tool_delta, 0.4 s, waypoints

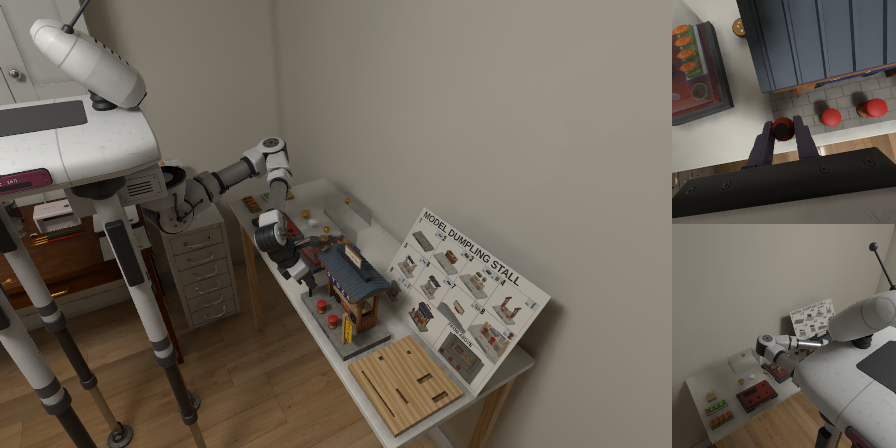R -67 782 851, 41 88 23, 49 0 -87, 26. Base. Camera 862, 1 56 83, 100 -1 0

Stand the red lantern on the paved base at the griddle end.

R498500504500500500474 B500500500
